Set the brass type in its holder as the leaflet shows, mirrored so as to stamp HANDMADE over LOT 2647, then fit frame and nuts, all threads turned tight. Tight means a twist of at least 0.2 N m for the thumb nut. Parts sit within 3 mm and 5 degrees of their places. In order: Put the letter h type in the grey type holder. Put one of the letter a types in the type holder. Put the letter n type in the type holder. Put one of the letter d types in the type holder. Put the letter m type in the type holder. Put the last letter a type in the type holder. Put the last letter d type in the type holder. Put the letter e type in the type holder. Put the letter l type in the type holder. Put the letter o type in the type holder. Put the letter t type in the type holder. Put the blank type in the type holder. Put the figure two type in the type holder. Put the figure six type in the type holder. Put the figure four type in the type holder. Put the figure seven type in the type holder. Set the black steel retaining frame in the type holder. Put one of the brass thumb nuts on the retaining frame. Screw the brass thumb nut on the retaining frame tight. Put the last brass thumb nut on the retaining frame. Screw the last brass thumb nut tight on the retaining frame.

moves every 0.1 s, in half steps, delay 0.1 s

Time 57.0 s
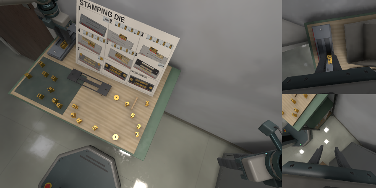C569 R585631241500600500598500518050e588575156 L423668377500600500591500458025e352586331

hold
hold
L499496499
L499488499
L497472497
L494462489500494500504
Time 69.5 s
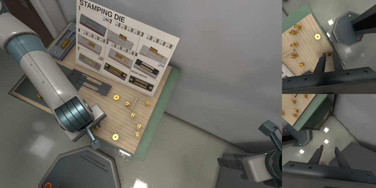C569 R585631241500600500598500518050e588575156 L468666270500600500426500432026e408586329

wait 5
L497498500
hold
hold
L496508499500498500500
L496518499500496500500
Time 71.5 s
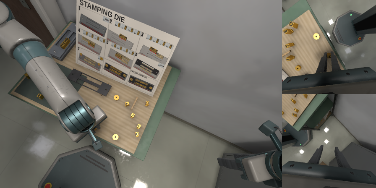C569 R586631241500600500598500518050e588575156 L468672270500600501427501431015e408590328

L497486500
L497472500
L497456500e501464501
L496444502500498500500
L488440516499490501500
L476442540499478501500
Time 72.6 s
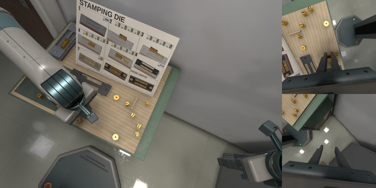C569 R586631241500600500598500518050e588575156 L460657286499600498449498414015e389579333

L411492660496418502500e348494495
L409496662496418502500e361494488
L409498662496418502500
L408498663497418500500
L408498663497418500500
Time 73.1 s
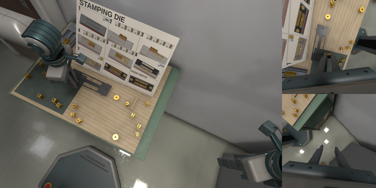C569 R586631241500600500598500518050e588575156 L441656321501600494508493401015e354578331

L411498666497418500500
L419500665497418500500
L436502671497418497500e474504492
L458504674497418497500
L480508673500420497500
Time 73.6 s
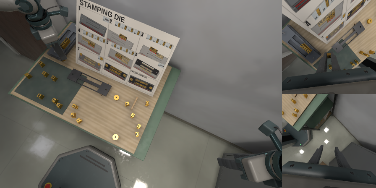C569 R585631241500600500598500518050e588575156 L427655350505600492555490417015e343580328

L497514667500424497500
L506518637501436499500
L508520603501452499500
L506516561503472500500
L505508530503486500500
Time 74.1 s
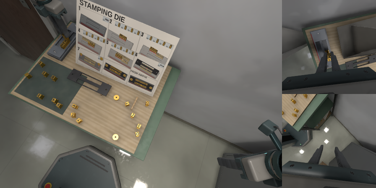C569 R586631241500600500598500518050e588575156 L425658381510599493587488453015e352582331

hold
L501500501
hold
hold
hold
hold
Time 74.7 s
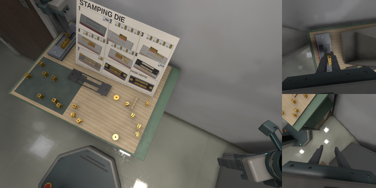C569 R585631241500600500598500518050e588575156 L426660385511599495590488458015e355583331

hold
hold
L500498497
hold
L500498497
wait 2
L500508497
L500520497e510506501
L499528499
L497528497
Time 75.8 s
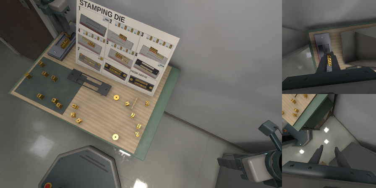C569 R585631241500600500598500518050e588575156 L426662384511599495590488458015e355584332

L497524497501500499500
L499516499
L496510499
L494504500
L494502500
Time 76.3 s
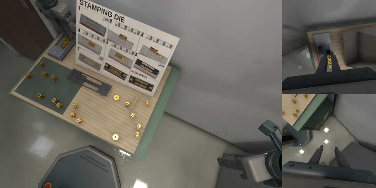C569 R585631241500600500598500518050e588574156 L426666384511599495590488458015e355586331

L494502500
L497502500503500506500
L499504499505500513500
L500506497508500518500
L500506494508500518500
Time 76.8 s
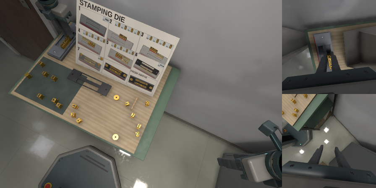C569 R585631241500600500598500518050e588574156 L426667385507600497590492458015e357585332

L498504493507500512500
L498502490
L497500492
L497502494
hold
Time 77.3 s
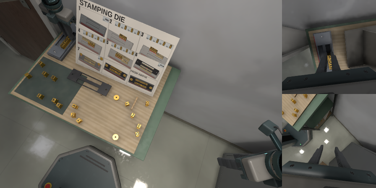C569 R585631241500600500598500518050e588574156 L426668384501600501591500458015e358585332

hold
L499496499500500500500
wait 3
L497498497500500500510
L498500496500500500506
hold
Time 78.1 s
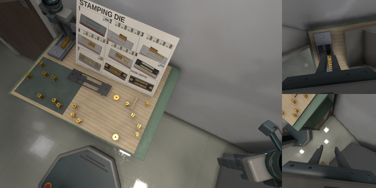C569 R585631241500600500598500518050e588574156 L426668384500600501591500458025e358585332

hold
hold
hold
L497492497
L497476497
L494464492499500501504
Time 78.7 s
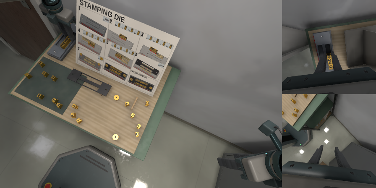C569 R585631241500600500598500518050e588574156 L426667383500600501591500458021e358584332

L485460475
L471464451
L451470418499500499500
L440476389e396484474
L439482363e394486467
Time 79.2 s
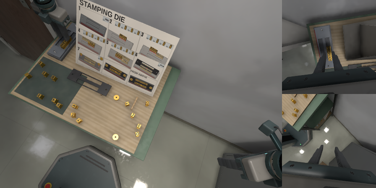C569 R586631241500600500598500518050e588574156 L420661373500600501591500458025e347581329

L455488349499506499500e411488469
L486494339497520500500e443496479
L517496338499542501500e480498492
L546498340499572501500e519498506
L560500342499598501500e540498516
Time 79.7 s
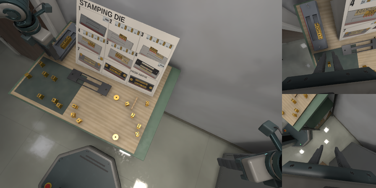C569 R585631241500600500598500518050e588574156 L418659343500600501581501442025e335579325

L568500345497616500500e562498522
L571498345497626500500
L571498345497630500500
L571500345499632501500
L571504345499632501500
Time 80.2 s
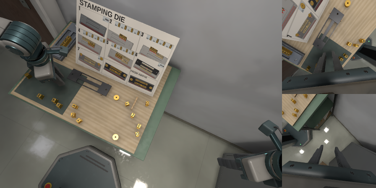C569 R585631241500600500598500518050e588575156 L431659316500600501521501402025e346579329

L571510348499630501500e639506524
L570518352497626500500e648506518
L563524365499616499500e643514508
L549532389499594499500
L534532420499566499500
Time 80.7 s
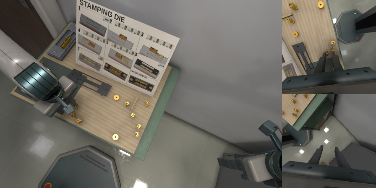C569 R586631241500600500598500518050e588575156 L446663286500600501435500424025e378581334

L517522453499538499500
L506512476
hold
hold
hold
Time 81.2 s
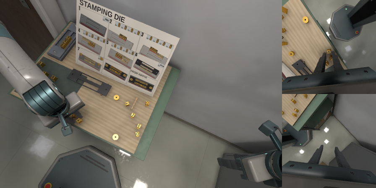C569 R586631241500600500598500518050e588575156 L449666280500600500423500436025e384584333

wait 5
L496500502
hold
hold
hold
L497508500
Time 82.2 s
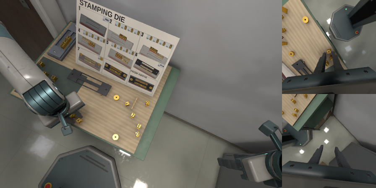C569 R586631241500600500598500518050e588575156 L448666280500600500423500436025e384584333

L494518500500498500500
L494526500
L494530500
L497526500
L497520500
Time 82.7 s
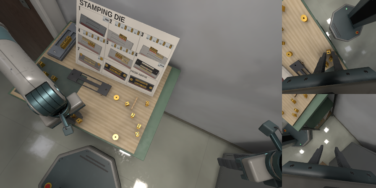C569 R586631241500600500598500518050e588575156 L448670280500600500424500436025e383587333

hold
L499504499500500500475
hold
hold
hold
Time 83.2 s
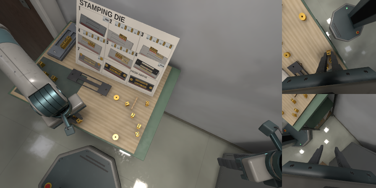C569 R586631241500600500598500518050e588575156 L448672280500600500424500435015e384588333

L497498497
L497486497
L496472499
L497456500
L497446503
L492440520
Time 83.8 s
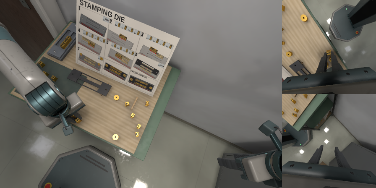C569 R586631241500600500598500518050e588575156 L448667280500600500424500435015e383585333

L486442544
L475448586
L466454621
L457464651e378466493
L452474666
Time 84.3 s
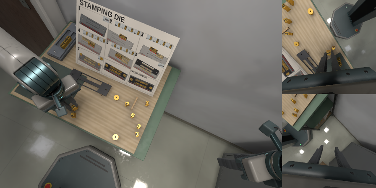C569 R586631241500600500598500518050e588575156 L444658294500600499424500436015e372578333

L451484673503510500500
L451492676504522498500
L449496677506544497500
L451498679505562494500
L452498677505576491500
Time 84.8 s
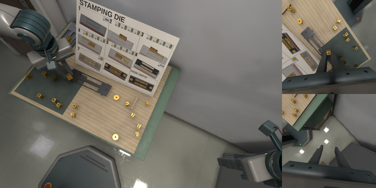C569 R586631241500600500598500518050e588574156 L436655328501600500415501447015e352575331

L455500674507582490500e463510490
L460500671507584490500e487508496
L466502671504584490500e509512503
L479506669504584490500e539518511
L490510666503582491500e566524518
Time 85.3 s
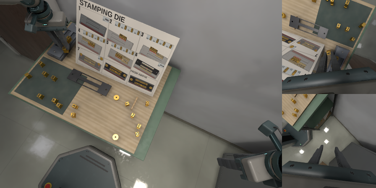C569 R585631241500600500598500518050e588574156 L428656363507600498400507499015e345577329

L498518643503572491500e578526519
L502522612501558493500
L504518572503538494500
hold
hold
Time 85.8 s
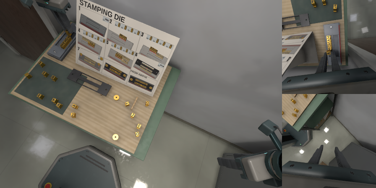C569 R586631241500600500598500518050e588575156 L427659387511599494409513540015e358582332

hold
hold
hold
hold
hold
